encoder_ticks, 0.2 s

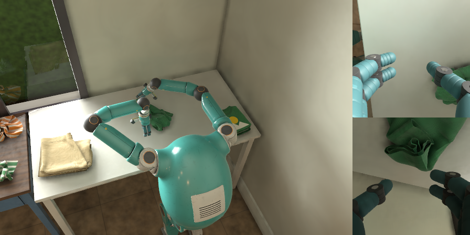R joints 117 29 -83 58 -101 55 122, 722 58 112, 51 25 -82, -48 88 -3, 50, tips 0 -34 146, 12 33 147, -12 33 146. L joints 139 76 -94 131 -65 80 80, 362 154 179, 0 1 -100, 100 0 0, 42, tips 0 30 146, 12 -29 147, -12 -29 147. Torso joints 400. Base. Camera -726 443 1608, 59 -27 -76, -37 -93 4
3377,2376,1100,2713,898,2676,3433,50,0,-34,146,12,33,147,-12,33,146,3633,2913,981,3543,1305,2955,2960,42,0,30,146,12,-29,147,-12,-29,147,400,0,0,2048

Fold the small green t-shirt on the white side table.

3391,2366,1112,2683,918,2692,3403,51,0,-34,146,12,34,146,-12,33,147,3632,2904,982,3533,1306,2953,2962,42,0,30,146,12,-29,147,-12,-29,147,400,0,0,2048
